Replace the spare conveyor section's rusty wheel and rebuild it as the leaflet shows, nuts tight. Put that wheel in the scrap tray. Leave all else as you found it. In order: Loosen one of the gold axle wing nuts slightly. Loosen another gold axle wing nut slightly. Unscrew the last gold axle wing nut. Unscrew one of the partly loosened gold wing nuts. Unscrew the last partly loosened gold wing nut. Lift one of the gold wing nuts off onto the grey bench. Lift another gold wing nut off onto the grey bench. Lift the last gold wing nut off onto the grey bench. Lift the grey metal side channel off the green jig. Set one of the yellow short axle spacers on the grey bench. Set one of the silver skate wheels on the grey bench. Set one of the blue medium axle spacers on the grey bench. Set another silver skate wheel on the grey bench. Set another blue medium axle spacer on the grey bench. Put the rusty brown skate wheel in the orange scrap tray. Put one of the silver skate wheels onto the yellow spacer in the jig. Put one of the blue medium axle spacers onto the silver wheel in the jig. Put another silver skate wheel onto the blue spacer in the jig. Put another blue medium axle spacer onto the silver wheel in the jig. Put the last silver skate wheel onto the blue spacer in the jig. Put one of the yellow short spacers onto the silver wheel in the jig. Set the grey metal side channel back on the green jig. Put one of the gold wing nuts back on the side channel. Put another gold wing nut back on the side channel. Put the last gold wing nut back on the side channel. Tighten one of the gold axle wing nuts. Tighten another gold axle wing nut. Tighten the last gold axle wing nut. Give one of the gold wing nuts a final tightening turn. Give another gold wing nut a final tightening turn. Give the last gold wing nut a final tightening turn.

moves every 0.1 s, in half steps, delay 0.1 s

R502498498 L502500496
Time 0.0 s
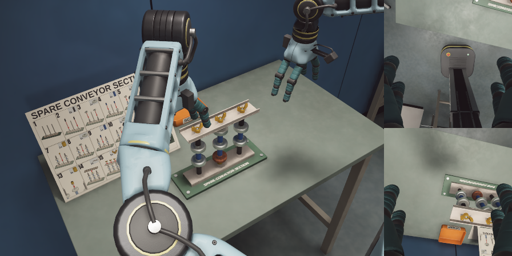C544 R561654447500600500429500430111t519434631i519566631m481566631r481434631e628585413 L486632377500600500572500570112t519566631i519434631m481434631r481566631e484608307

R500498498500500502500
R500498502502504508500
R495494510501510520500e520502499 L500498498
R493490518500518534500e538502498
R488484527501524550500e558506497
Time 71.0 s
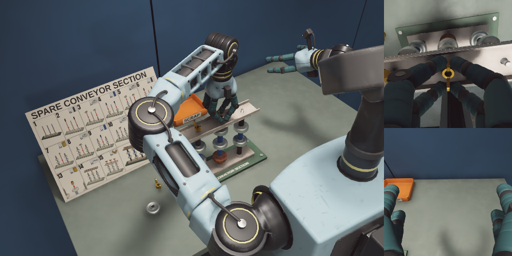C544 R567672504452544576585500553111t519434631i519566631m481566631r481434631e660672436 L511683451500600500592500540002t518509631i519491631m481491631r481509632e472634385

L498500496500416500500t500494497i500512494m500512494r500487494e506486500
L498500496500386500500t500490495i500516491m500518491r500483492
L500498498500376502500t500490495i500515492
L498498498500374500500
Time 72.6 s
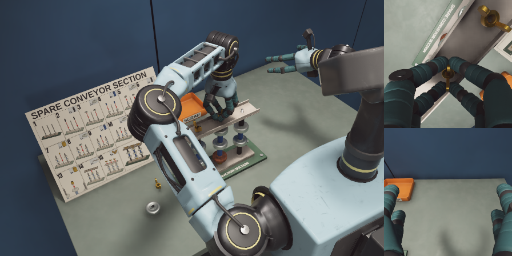C544 R566672504452544576585500553111t519434631i519566631m481566631r481434631e660672436 L511682451500600500408500539000t518508630i519493631m481492631r481507631e475625383

hold
L500498496
hold
hold
L498480496
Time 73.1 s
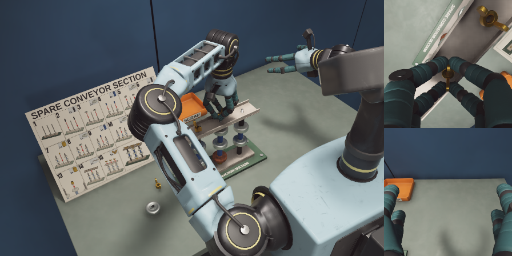C544 R567672504452544576585500553111t519434631i519566631m481566631r481434631e660672436 L511681451500600500408500539000t518508630i519493631m481492631r481507631e475625383

L498460496
L494446494
L485448489500504500500
L463462480500518500500
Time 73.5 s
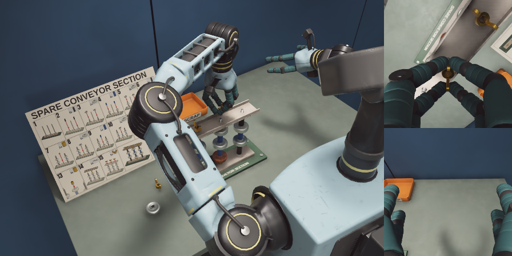C544 R566672504452544576585500553111t519434631i519566631m481566631r481434631e660672436 L511676450500600500408500539000t518508630i519493631m481492631r481507631e476623382

L438478470500536500500
L408490457500552500500
L389496448500562500500
L381498443500566500500
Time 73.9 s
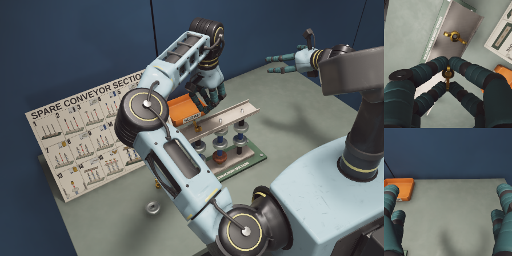C544 R567672504452544576585501553111t519434631i519566631m481566631r481434631e660672436 L499671445500600500419500559000t518508630i519493631m481492631r481507631e469622376

L379498441500568500500
L377496441498568502500
L377496441498566502500
L377498441498566502500e460518434
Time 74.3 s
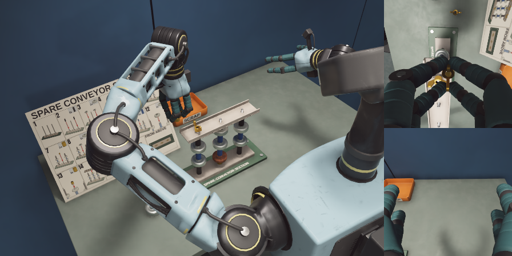C544 R566671504452544576585500553111t519434631i519566631m481566631r481434631e660672436 L478670436501600501449500586000t518508630i519493631m481492631r481507631e457626364

L379500443500568502500
L385510445500570502500
L397526450500574502500
L420556461498572502500
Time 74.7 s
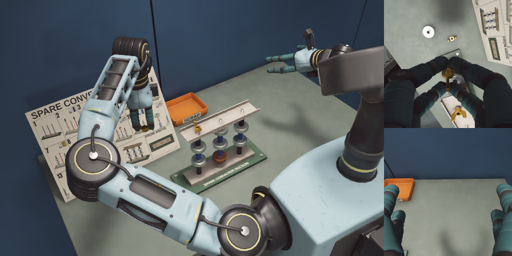C544 R566671504452544576585500553111t519434631i519566631m481566631r481434631e660672436 L459670427500600501483500599000t518508630i519493631m481492631r481507631e450630352

L443584473500568502500
L467608484500566502500
L482622491500566500500
L490630493500566500500e492540496
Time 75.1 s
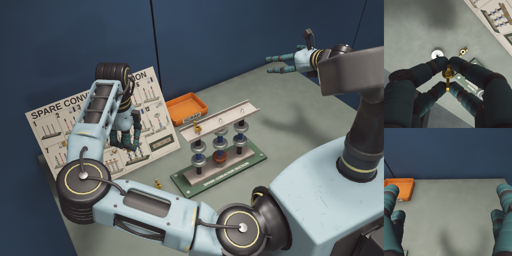C544 R566671504452544576585500553111t519434631i519566631m481566631r481434631e660672436 L447686422500600500530500595000t518508630i519493631m481492631r481507631e447637346

L494632494500566500500e494538498
L494632494502566500500e496536504
L494630494502566500500e496544504
L494628494502560500500e499540512
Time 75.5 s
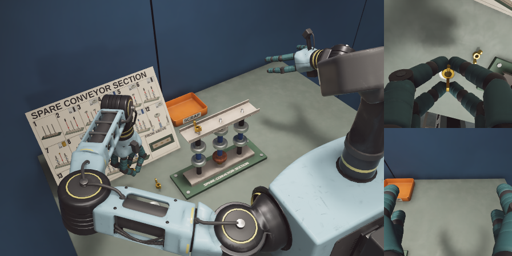C544 R566671504452544576585500553111t519434631i519566631m481566631r481434631e660672436 L446710421500600499566501575000t518508630i519493631m481492631r481507631e445644345

L494620494502552500500e501538516
L496604496502534500500e501534514
L500584498
L502558498
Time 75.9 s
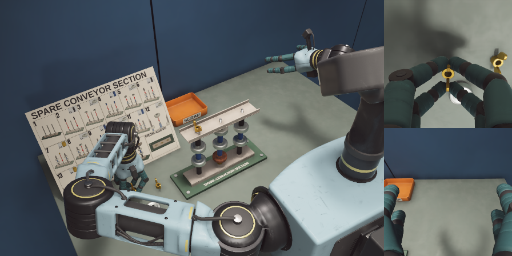C544 R566672504452544576585500553111t519434631i519566631m481566631r481434631e660672436 L445730420500600499584500554000t518508630i519493631m481492631r481507631e445651347

L502536498
hold
hold
hold
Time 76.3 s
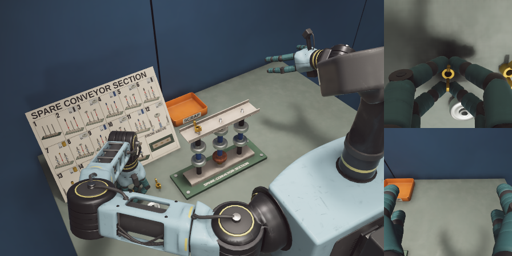C544 R566671504452544576585500553111t519434631i519566631m481566631r481434631e660672436 L445737420500600499585500553000t518508630i519493631m481492631r481507631e446654349

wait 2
L502500500
hold
L504498500
hold
L502498498i500514494m500517491
hold
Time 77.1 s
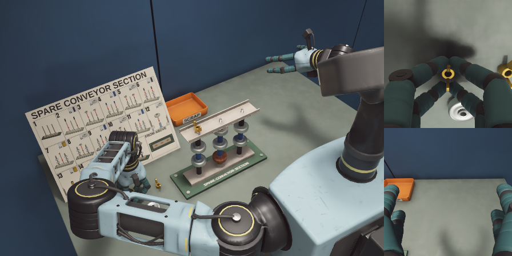C544 R566671504452544576585500553111t519434631i519566631m481566631r481434631e660672436 L445737421500600500585500553000t518508630i519493631m481492631r481507631e446654349

hold
Lt500496498i500507497m500509496r500492497
Lt500501500i500500499m500499500r500501500
Lt500502500i500498500m500498500r500502500
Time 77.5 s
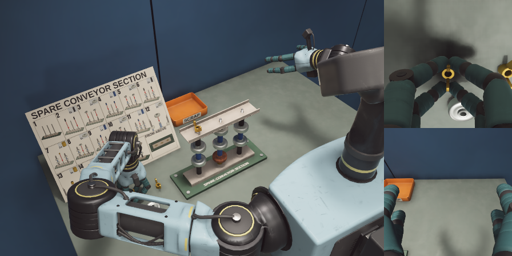C544 R566671504452544576585500553111t519434631i519566631m481566631r481434631e660672436 L445737421500600500585500553000t518508630i519493631m481492631r481507631e446654349

Lt500504500i500496500m500496500r500504500
Lt500506500i500493500m500493500r500507500
Lt500506500i500493500
Lt500503501i500495500m500496500
